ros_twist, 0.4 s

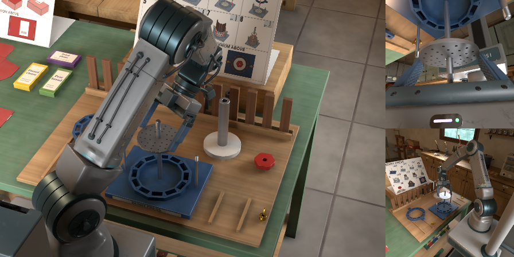R 419 -33 184, -57 33 -76, -50 -87 0, 105. Base. Camera -614 -482 1186, 71 25 -66, 33 -94 1

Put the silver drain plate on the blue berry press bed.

twist: {linear: {x: 0.002, y: 0.000, z: -0.195}, angular: {x: 0.00, y: 0.00, z: 0.00}}
gripper: {position: 0.096}
cmd_vel: {linear: {x: 0.000, y: 0.000}, angular: {z: 0.000}}
